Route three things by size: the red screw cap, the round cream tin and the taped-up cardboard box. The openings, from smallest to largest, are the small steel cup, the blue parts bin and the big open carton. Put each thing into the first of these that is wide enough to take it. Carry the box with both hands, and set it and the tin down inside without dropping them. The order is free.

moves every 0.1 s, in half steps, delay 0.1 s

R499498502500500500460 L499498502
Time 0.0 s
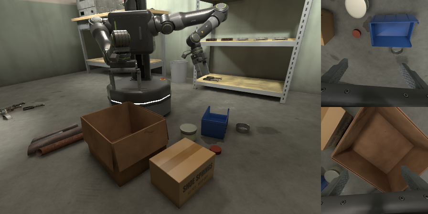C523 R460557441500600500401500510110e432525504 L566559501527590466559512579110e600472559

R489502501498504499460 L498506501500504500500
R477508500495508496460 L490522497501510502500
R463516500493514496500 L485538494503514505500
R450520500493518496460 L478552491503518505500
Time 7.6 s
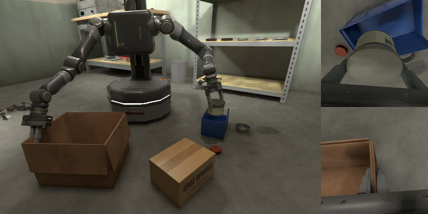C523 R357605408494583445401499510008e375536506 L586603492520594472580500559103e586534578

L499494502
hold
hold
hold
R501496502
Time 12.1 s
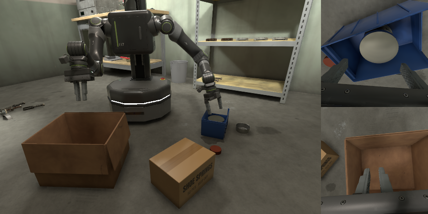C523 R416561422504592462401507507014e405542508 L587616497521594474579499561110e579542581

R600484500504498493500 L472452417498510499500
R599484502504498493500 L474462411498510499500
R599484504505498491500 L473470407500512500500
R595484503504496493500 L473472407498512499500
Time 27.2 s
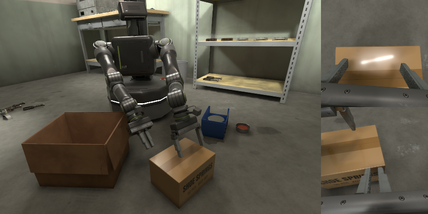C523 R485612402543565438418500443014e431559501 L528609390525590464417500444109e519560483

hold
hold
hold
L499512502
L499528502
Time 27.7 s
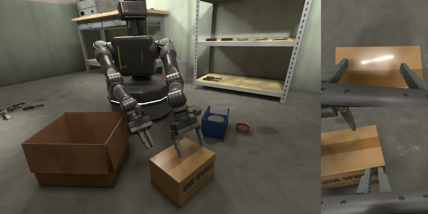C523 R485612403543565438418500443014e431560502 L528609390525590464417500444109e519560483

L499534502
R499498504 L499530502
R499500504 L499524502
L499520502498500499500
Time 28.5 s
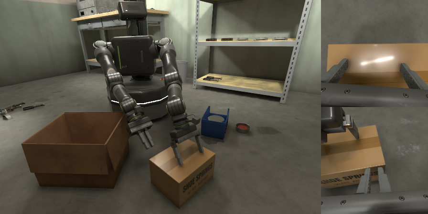C523 R485612403544564437418500443014e431560502 L528618390525589463418500443110e517559483

R501504502 L486522521507508506500
R499504502498500499500 L485522525508508507500
R499504502 L482522526508506507500
R499506502499502498500 L483522524507506504500
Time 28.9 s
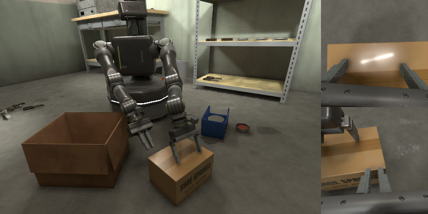C523 R485613403544563436418500443014e431561502 L526618392523590464415500447109e518563484

R499504502 L483522524507506504500
R499506502498502499500 L482522526507508504500
R498506501496502499500 L482524526507508504500
R497508503 L482524526507508504500
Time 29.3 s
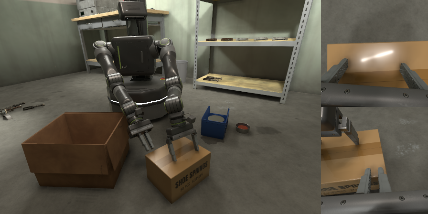C523 R485615403543562435417500444014e431561503 L523618394520591465413500451109e519567487

R493512510507500504500 L482524526507508504500
R491514518516498511500 L482524526505508504500
R489510522521496512500 L482522526505508504500
R487506523523496515500 L482522526507508504500
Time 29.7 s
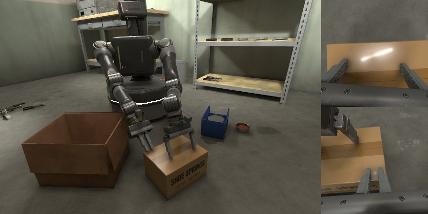C523 R484617405541568439417499444014e431561503 L520618398518592464410500456109e519571489

R487506523521498514500 L483522524507508504500
R487506523519498514500 L483522524505506504500
R486506525519500512500 L483522524505506504500
R486506525518502511500 L483522524505508504500
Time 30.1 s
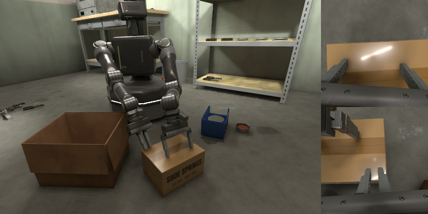C523 R481618409534580451418500442014e432557501 L517618401516592465408500460109e518574492

R488506526518502511500 L483522524505508504500
R486506525518502511500 L483522524506508502500
R486506525516502511500 L483522524506508502500
R486504525514500510500 L485522525505506504500
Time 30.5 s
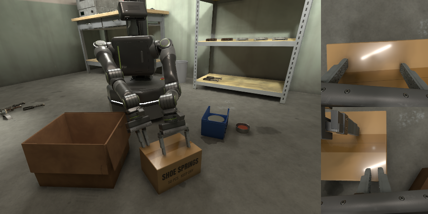C523 R479618414527588461417500444014e433554500 L513618404514592464406500465109e518578494

R488504526514500508500 L485522525506506502500
R488504526514500508500 L483522524506508502500
R488504526514498508500 L483522524506508502500
R488504526512496508500 L483522524506508502500
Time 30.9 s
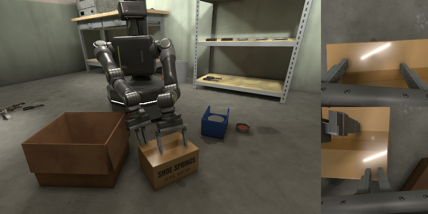C523 R476618419520593470417500444014e433554500 L511618407512592464405500469109e517580497

R486504525512494508500 L483522524506508502500
R489504524512494508500 L483522524508508502500
R489504524512492510500 L483522524508508502500
R489504524510490509500 L482522526506508502500
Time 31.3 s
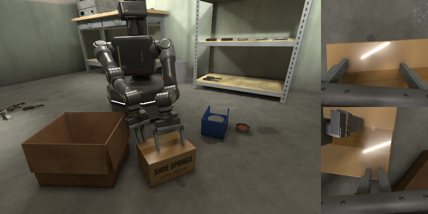C523 R474619423516596478419500441014e434553499 L508618409510593464404500473109e516583499

R489504524510490507500 L485522525506508502500
R489504522508492507500 L485522523
R494504513505494504500 L491522518506504502500
R498504506
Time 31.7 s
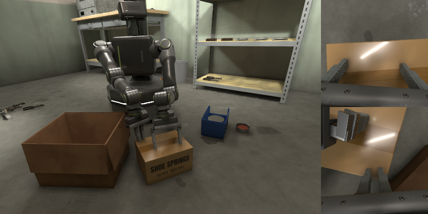C523 R472619427511598486423500436014e434553499 L505618412508593464403500477109e515585501

L497522512
hold
R498504506
R499504512503494503500 L496522515506504502500
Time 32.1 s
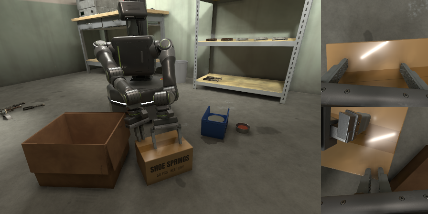C523 R472619428511598487424500435014e434552499 L505618412508593464402500478109e515585501

R498504520505486506500 L492522521506508502500
R500504523507484506500 L491522522506508502500
R500504521507486504500 L496522522506508502500
R500504515503492503500 L497522516
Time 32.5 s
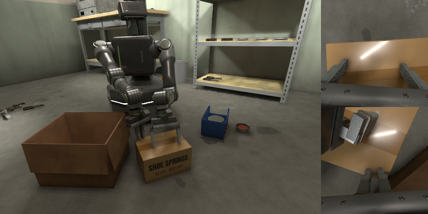C523 R472619431508599491430500428014e434553500 L503618414507593463402500482109e515587503

hold
hold
R501490502502506492540 L499506510505500504500
R504476501503512484540 L499490510
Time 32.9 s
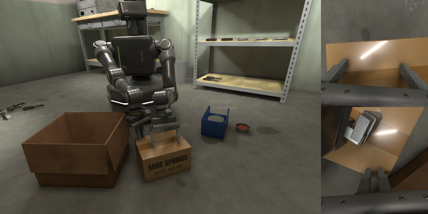C523 R472619432508599493432500427014e435554501 L503618415506593464401500483109e515587503

R509462492498516479540 L500466506505498506500
R511458482494518477540 L505444506502496509500
R514464473490518476540 L517440526502492513500
R518472466486520475540 L532450549505492518500
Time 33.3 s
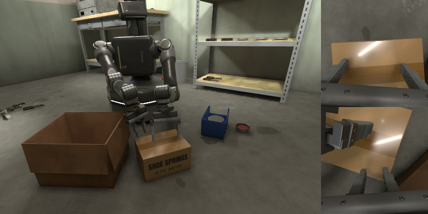C523 R474611429523597489424510436041e432560502 L504610417502594466402495481109e517586502

R517476463486520477540 L538470561506492523500
R515480463486518477540 L540488562506494523500
R513486462486518477533 L532502549505496518500
R509490463486520477500 L520510533502498513500
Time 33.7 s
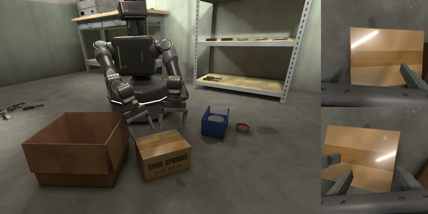C523 R478607421537590475418518446098e430562502 L512605429489595469405481475109e531588507

R505494468487518480500 L510508517
R505496474488514484500 L503502505501500502500
R504496485
R501498496497502497500
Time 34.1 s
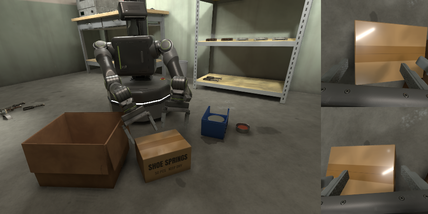C523 R479606414544581462415525454110e428564503 L514607432485594470406477474109e537589511

hold
hold
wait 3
R502500501
hold
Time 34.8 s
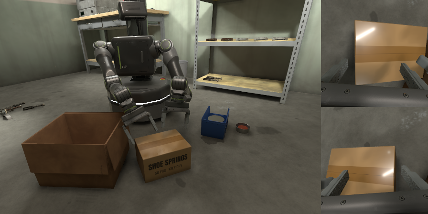C523 R480606414544581461415525454110e428564503 L514607432485594471406477474109e537589511

hold
hold
R499514502 L499512502499500502500
R501532502 L498528501497500503500
R503544505500498500500 L496542501497500503500
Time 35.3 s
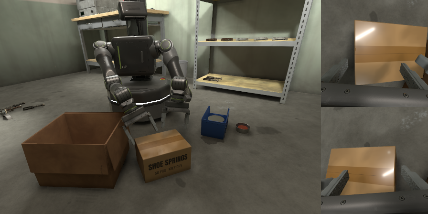C523 R480607414544581461415525454110e428564503 L514608432484594470406476474109e537589511

R505546506 L496546501498500506500
R503542503 L497542503
R503532503 L496530501497500503500
R509516505 L490514499
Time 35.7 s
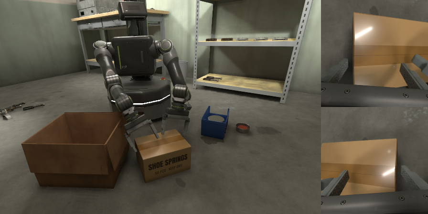C523 R481617415545581462415525454110e428563502 L513617433481593469407473475109e536593516

R514504508 L485504496
R518496509 L481496493
R516498509 L481496494
R518496509 L483496495
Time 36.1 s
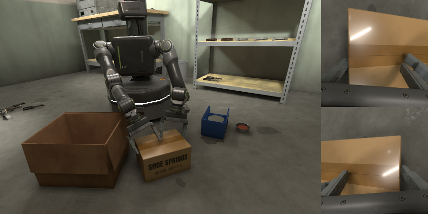C523 R483620415544581461415525454110e430562502 L511620432481593469407472475110e534594516

L483494495499502504500
L485494496
hold
R516492511 L485490496
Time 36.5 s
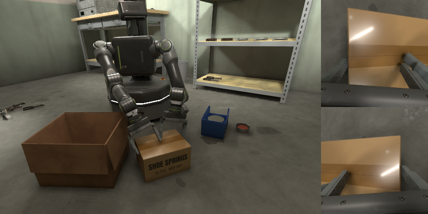C523 R483620415542582461414523455110e430561502 L510620432483594470407474474110e533594516

R515480513504496493500 L487476496495504511500
R515462513505494491500 L487458496494506515500
R516436511503494490500 L487434496492504514500
R516420509500494492500 L487416496492504512500
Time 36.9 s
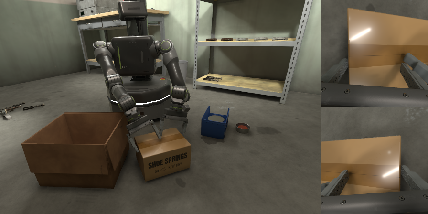C523 R483616415544582463415525454110e430562502 L510616432478593469408470475110e535593515

R516404509500494492500 L487400494493506510500
R516392509 L487388494493506510500
R516386509500496492500 L487384496493504510500
R516388509 L487386496495504511500
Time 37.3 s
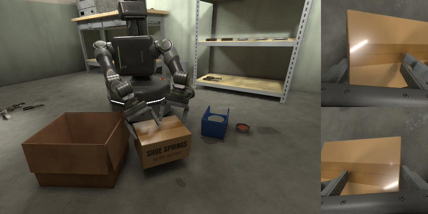C523 R483597415546581463416527453110e430563503 L510596432473591468409465476110e541587510

R516388509502494492500 L487386496495506511500
R516386509502494492500 L487386496493506510500
R516384509500496492500 L487386496493504510500
R510388509 L482388497493506510500
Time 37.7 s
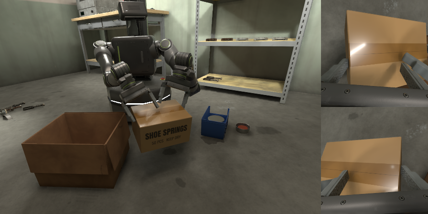C523 R483575415548581465417528453110e429556499 L511574432469589467411461478110e547575501

R491396510498498493500 L464392496490510512500
R468408509496502493500 L443404494488512513500
R443432509496506493500 L421430492485516515500
R427454508494506492500 L403454489485518515500
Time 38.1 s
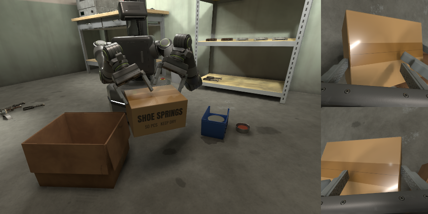C523 R475557415547579461415529455110e426550495 L504554432463586465412455484110e547564492

R417474507494506492500 L393472488488518513500
R414480508496508493500 L391478487488518511500
R414484508496508493500 L391482489491518510500
R412486508496508493500 L389486489491518510500
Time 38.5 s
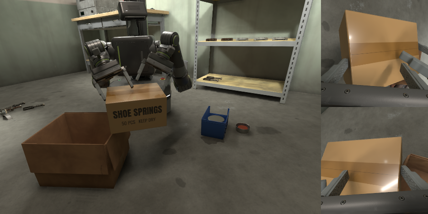C523 R457553415545577455413528461110e414556494 L487551429456582465413451494110e531564487

R412488508497510495500 L387488488493518508500
R414488508499510496500 L387490488496518505500
R414490508500508494500 L386490490497516503500
R414492510500508494500 L386492492498514501500
